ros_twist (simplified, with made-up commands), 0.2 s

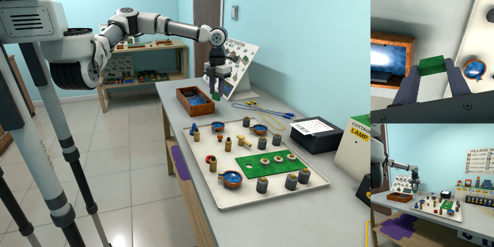R 740 93 923, 0 0 -100, 29 -96 0, 39. Base. Camera 315 -689 1262, 29 83 -48, 93 -35 -4

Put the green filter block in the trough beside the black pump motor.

twist: {linear: {x: -0.033, y: 0.288, z: -0.043}, angular: {x: -0.03, y: -0.02, z: 1.73}}
gripper: {position: 0.027}
cmd_vel: {linear: {x: 0.000, y: 0.000}, angular: {z: 0.00}}
